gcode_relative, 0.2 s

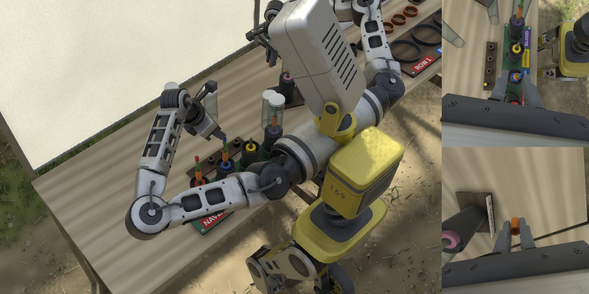R 515 -268 104, 0 0 -100, 98 -18 0, 15. L 281 178 267, -9 -52 -85, -99 15 1, 26. Base. Camera -386 707 1261, 49 -39 -78, -65 -76 -3

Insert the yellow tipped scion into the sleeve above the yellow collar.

T1 G91 G1 X-3.1 Y40.9 Z20.6 A0.0 B0.0 C0.0 S0.1
T2 G91 G1 X28.6 Y12.9 Z-7.5 A2.9 B-0.3 C3.1 S26.2
